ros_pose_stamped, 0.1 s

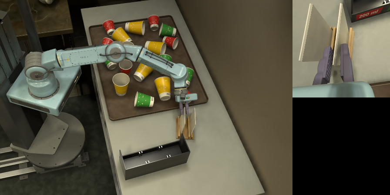R 818 33 941, 36 -70 -61, -88 -48 4, 16. Base. Camera 831 -904 2335, -12 56 -82, 96 29 5
pose: {position: {x: 0.8178, y: 0.0330, z: 0.9408}, orientation: {x: 0.777, y: -0.452, z: 0.368, w: 0.239}}
gripper: {position: 0.0160}
base: {forward: 0.0000, left: 0.0000, turn_left: 0.000}

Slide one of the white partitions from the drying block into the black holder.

pose: {position: {x: 0.8207, y: 0.0350, z: 0.9403}, orientation: {x: 0.777, y: -0.452, z: 0.368, w: 0.238}}
base: {forward: 0.0001, left: 0.0000, turn_left: 0.000}
